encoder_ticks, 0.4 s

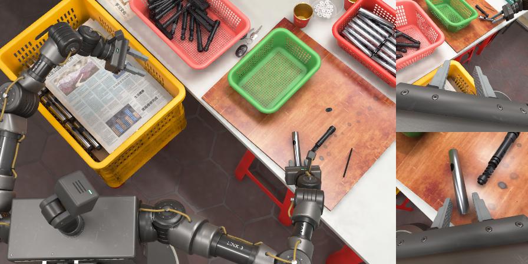R joints 66 122 -87 112 -29 10 -94, 303 -680 27, 64 1 -77, 2 -100 0, 40. L joints 100 -6 -71 46 -69 32 -121, 591 -171 223, -14 -79 -59, -99 13 6, 46. Torso joints 519. Camera -242 -405 1867, 34 3 -94, -1 -100 -4
2799,3434,1061,3320,1713,2161,977,40,3187,1983,1237,2570,1267,2410,669,46,519

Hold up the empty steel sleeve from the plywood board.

2798,3435,1064,3321,1711,2163,978,0,3186,1981,1236,2568,1269,2409,669,46,519
